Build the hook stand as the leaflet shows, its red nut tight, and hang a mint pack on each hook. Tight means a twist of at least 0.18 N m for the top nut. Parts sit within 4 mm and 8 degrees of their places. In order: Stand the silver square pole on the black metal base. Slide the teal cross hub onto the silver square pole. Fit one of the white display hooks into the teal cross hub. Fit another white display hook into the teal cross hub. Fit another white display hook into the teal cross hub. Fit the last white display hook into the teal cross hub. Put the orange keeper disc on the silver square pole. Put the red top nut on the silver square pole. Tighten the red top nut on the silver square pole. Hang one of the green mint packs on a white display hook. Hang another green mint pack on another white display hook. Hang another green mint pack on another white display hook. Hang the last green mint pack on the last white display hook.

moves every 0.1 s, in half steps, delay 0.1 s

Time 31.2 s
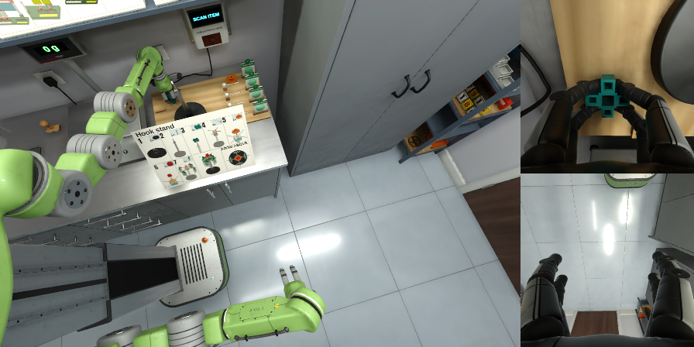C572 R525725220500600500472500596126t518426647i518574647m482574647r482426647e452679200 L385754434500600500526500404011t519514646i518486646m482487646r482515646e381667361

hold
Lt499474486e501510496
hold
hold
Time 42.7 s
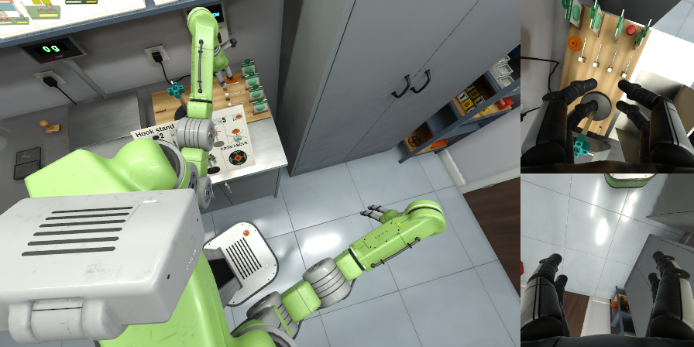C572 R605725274500600500444500583126t518426647i518574647m482574647r482426647e541678233 L458693414503599516555511417028t518522646i518478646m482478646r482522646e449663334

B553482530
B551482528
B548483527
B545484525
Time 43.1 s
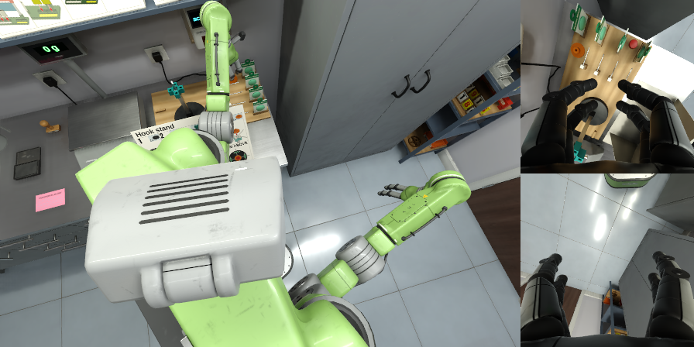C572 R627725296500600500436500577126t518426647i518574647m482574647r482426647e565678247 L467693421501599516563511423028t518522646i518478646m482478646r482522646e464663340

B542485524
B539486522
B535487520
B531489517
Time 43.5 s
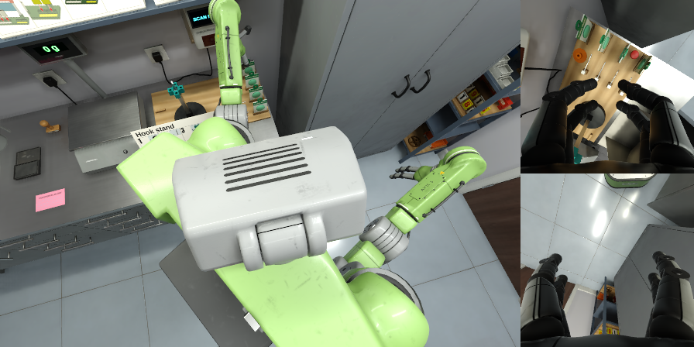C572 R641725313500600500431500572126t518426647i518574647m482574647r482426647e583678261 L472693426500599516568511428028t518522646i518478646m482478646r482522646e475663345

B527490515
B522492512
B517494509
B513496507
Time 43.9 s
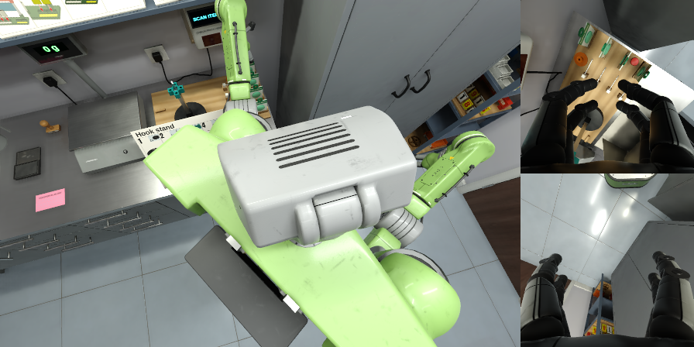C572 R649726324500600500428500569126t518426647i518574647m482574647r482426647e594678270 L476693430499599516571512431028t518522646i518478646m482478646r482522646e483663349

B508497505
hold
hold
L497500495t500501500
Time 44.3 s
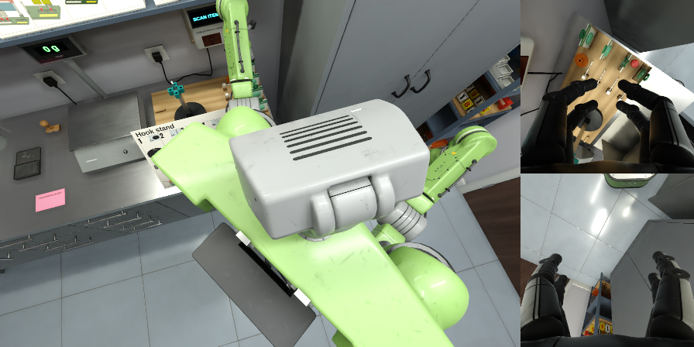C572 R651725327500600500427500568126t518426647i518574647m482574647r482426647e597678273 L476693431499599516572511432028t518522646i518478646m482478646r482522646e485663351

L494520498498506501500t500499500i500502500m500502500r500498500
L491544503495514503500t500495499i500508498m500509498r500491498
L485568508495522503500t500499500i500501500m500502500r500498500
L477584514494526505500t500494499i500508498m500508498r500492498
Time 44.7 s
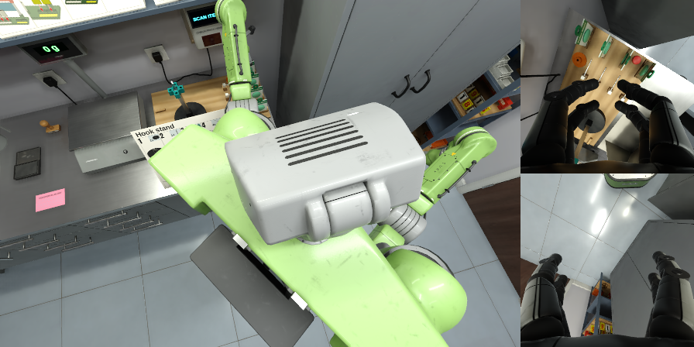C572 R650725327500600500427500568126t518426647i518574647m482574647r482426647e598678273 L474700431499599513567510426022t518520646i518482645m482482646r482518646e484666352

L466586523493528504500t500501501i500497501m500496501r500504501
L457580533493528504500
L451578537494530505500
L451576539495530503500
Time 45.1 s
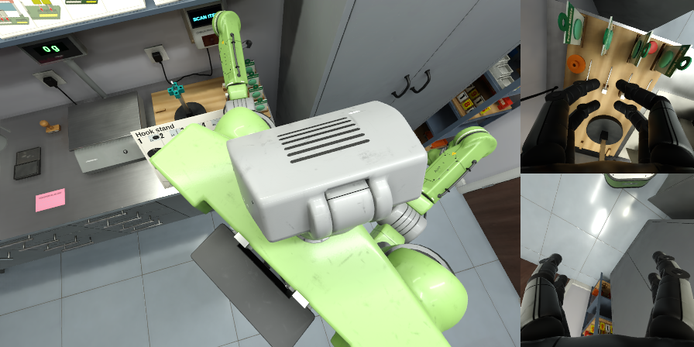C572 R650725327500600500427500568126t518426647i518574647m482574647r482426647e598678273 L466719438499600507549506413023t518520646i518481646m482481646r482520646e481674358

L451572537495528503500
L456568537495526503500
L465554527498520501500
L474534517499512502500
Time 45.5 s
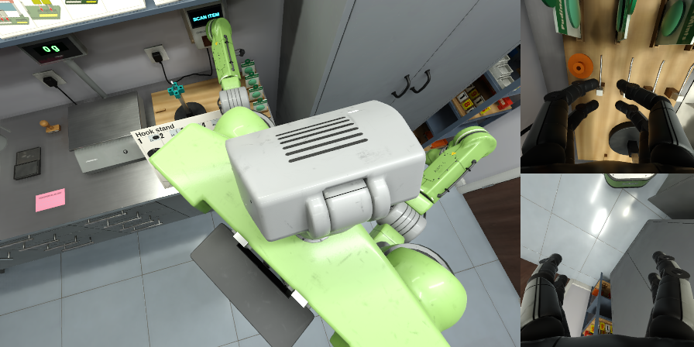C572 R650725327500600500427500568126t518426647i518574647m482574647r482426647e598679273 L456736446499600501531501405025t518521647i518480646m482479646r482521646e476675369

L486516506
hold
hold
hold
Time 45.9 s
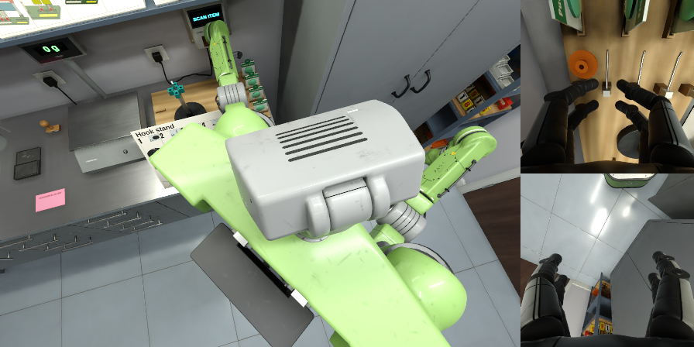C572 R650725327500600500427500568126t518426647i518574647m482574647r482426647e598679273 L454739448498600501527501404025t518520647i518480646m482479646r482521646e474674373

L501518498502500501500
L500538500504500501500
L500546500
L501538498
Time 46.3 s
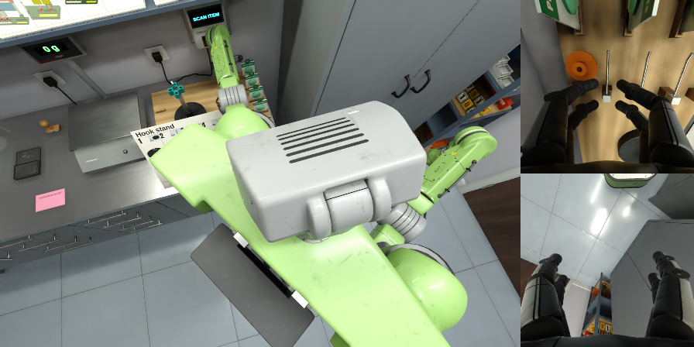C572 R650725327500600500427500568126t518426647i518574647m482574647r482426647e598678273 L454745449498600502527503404025t518521647i518480646m482479646r482521646e474676372

L501520498501500502500e503514497
L501504496
L501498496502500501500
hold
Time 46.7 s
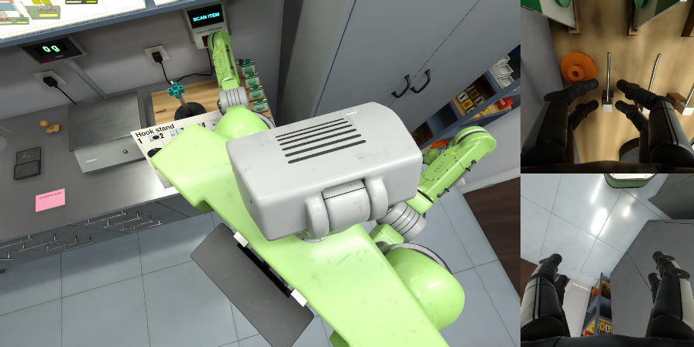C572 R650725327500600500427500568126t518426647i518574647m482574647r482426647e598679273 L454749449497600503527503404025t518521647i518480646m482479646r482521646e474679372

L499498496m500508500r500492500
Lm500513497r500487497
Lm500513496r500487496
Lm500513495r500487495
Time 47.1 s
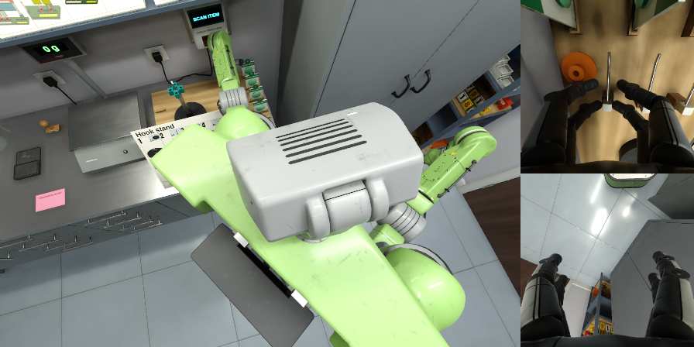C572 R650725327500600500427500568126t518426647i518574647m482574647r482426647e598679273 L454749449497600503527504404025t518521647i518480646m482487646r482514646e474679372

Lm500514494r500486494
Lm500514494r500486494
hold
hold
hold
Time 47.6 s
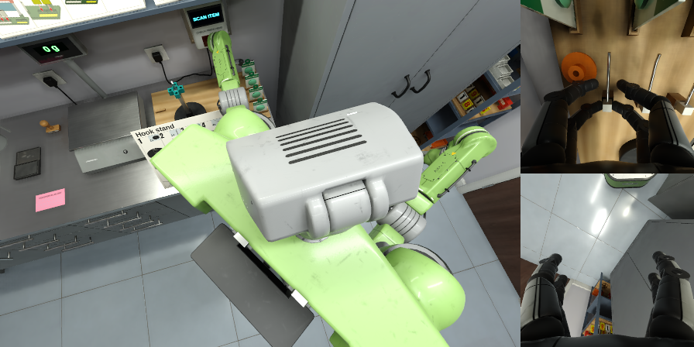C572 R650725327500600500427500568126t518426647i518574647m482574647r482426647e598679273 L454749449497600503527504404025t518521647i518480646m482488645r482513645e474679372

hold
L501486496e501484502
L501472496e501482502
L499466496
L499466496
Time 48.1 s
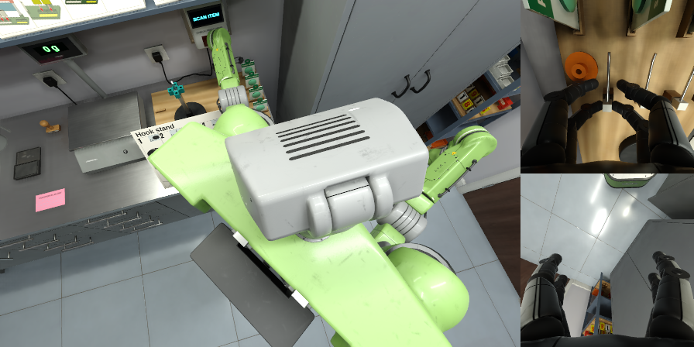C572 R650725327500600500427500568126t518426647i518574647m482574647r482426647e598678273 L454746449497600503527504404025t518521647i518480646m482488645r482513645e474677372

L501464496
L501470496
L501482496
hold
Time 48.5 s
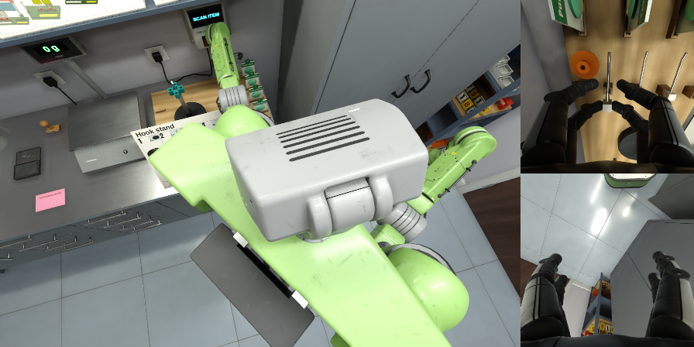C572 R650725327500600500427500568126t518426647i518574647m482574647r482426647e597678273 L454740449497600503527504404025t518521647i518480646m482488645r482513645e474676371

hold
hold
L496486484500514500500
L494474473498528501500
L489464459498540501500
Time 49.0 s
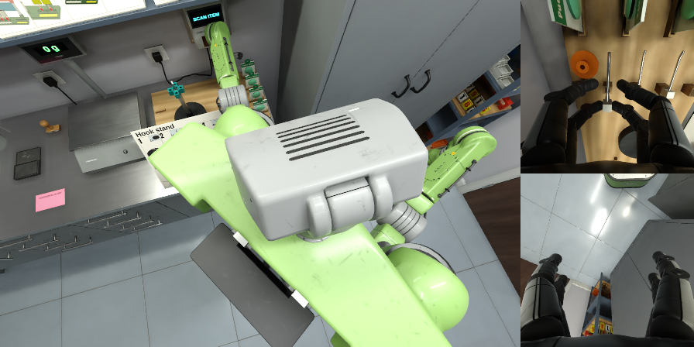C572 R650725327500600500427500568126t518426647i518574647m482574647r482426647e597678273 L453738448497600503523504403025t518521647i518480646m482488645r482513645e474676370

L485458452498552501500
L483456447496556501500
L480454448496558501500
L480454448496560501500
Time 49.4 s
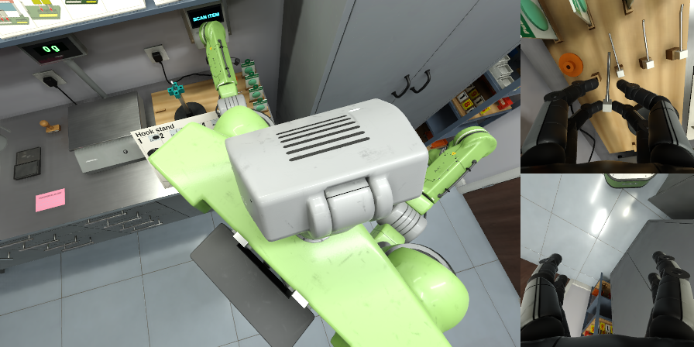C572 R650725327500600500427500568126t518426647i518574647m482574647r482426647e598678273 L450730438497600503488502401025t518521647i518480646m482488645r482513645e474679363

L480454448496560501500
L478452449494558500500
L476452449494558500500
L474452448496560501500
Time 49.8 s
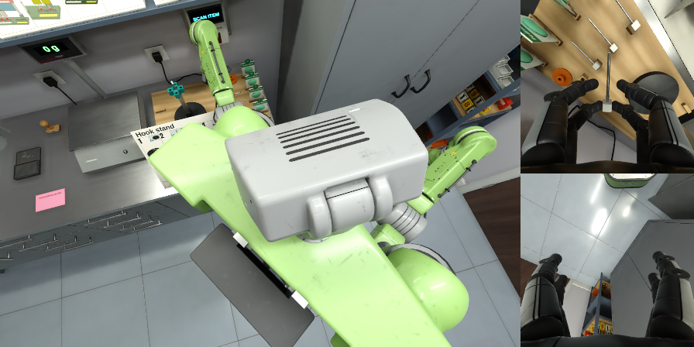C572 R650725327500600500427500568126t518426647i518574647m482574647r482426647e598678273 L446720428497600502446500416025t518521647i518480646m482488645r482513645e473679356

L473454450498560501500
L473454450503558505500
L473454450508558509500
L473456452509558513500
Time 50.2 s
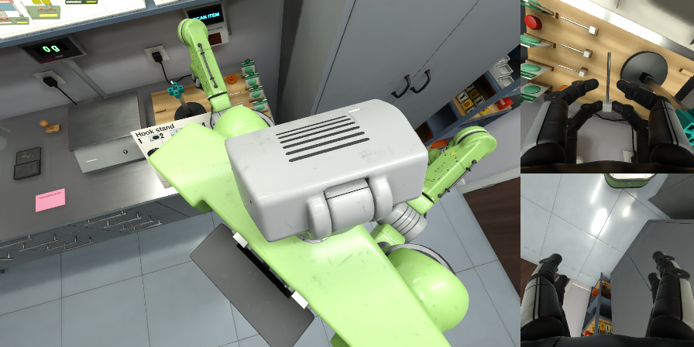C572 R650725327500600500427500568126t518426647i518574647m482574647r482426647e598678273 L440710417496600504415498448025t518521647i518480646m482488645r482513645e471677349

L470456453508556515500
L470456455509554517500
L467458457508554521500
L465460458503554524500
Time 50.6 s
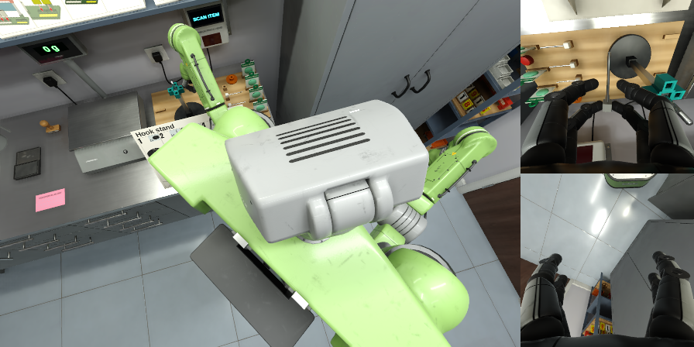C572 R650725327500600500427500568126t518426647i518574647m482574647r482426647e598678273 L434702409490599514402492482025t518521647i518480646m482488645r482513645e471680341

L462460459501552525500
L460460461499552525500
L457460462495552524500
L453462467489554524500
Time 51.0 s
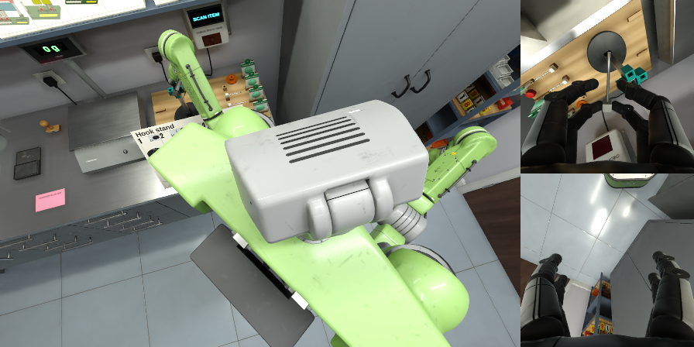C572 R650725327500600500427500568126t518426647i518574647m482574647r482426647e598678273 L426693401479595523406474522025t518521647i518480646m482488645r482513645e471682335

L447468474483552522500
L442474485480552519500
L439482496479552515500
L443498514476552510500
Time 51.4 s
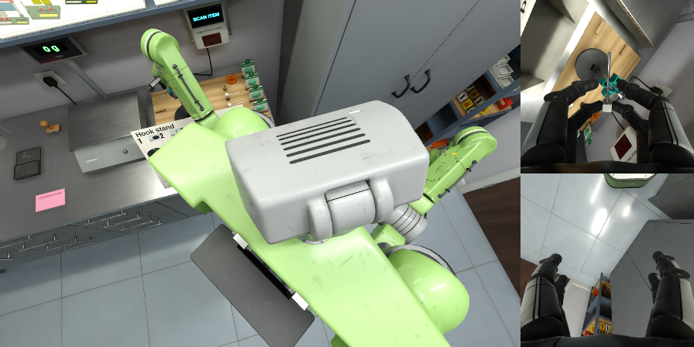C572 R650725327500600500427500568126t518426647i518574647m482574647r482426647e598678273 L413685395474594524431465563025t518521647i518480646m482488645r482513645e466678336

L452512527474548503500
L466520529475540494500
L481520528474532488500
L491516522475526484500
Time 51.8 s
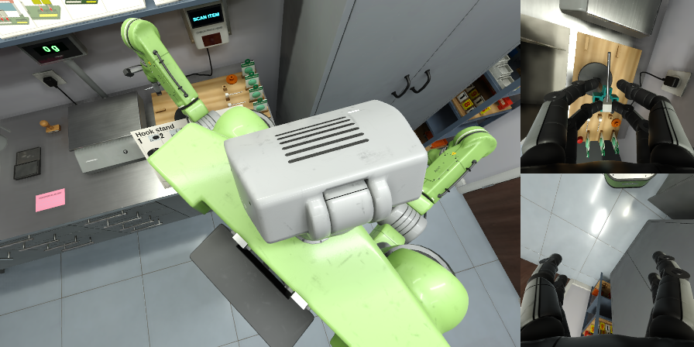C572 R650725327500600500427500568126t518426647i518574647m482574647r482426647e598678273 L403687400480597514459479589025t518521647i518480646m482488645r482513645e457671343

L495516515479520485500
L498518508483510487500
L499518502487502488500
L501510498494500492500
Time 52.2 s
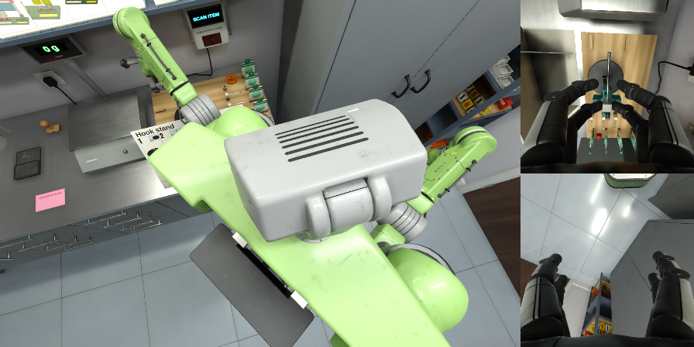C572 R650725327500600500427500568126t518426647i518574647m482574647r482426647e598678273 L401692403493600499472499596025t518521647i518480646m482488645r482513645e452660350

hold
hold
hold
L501502496
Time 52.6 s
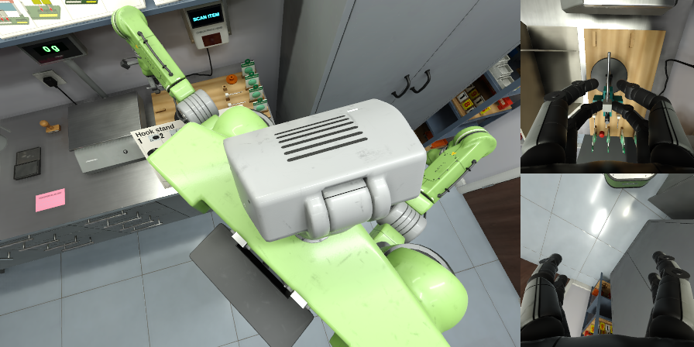C572 R650725327500600500427500568126t518426647i518574647m482574647r482426647e598678273 L402693404496600496472503596025t518521647i518480646m482488645r482513645e451658351

L499510498
L499516498e499508502
L499520498e502508501
L501522496e502512499
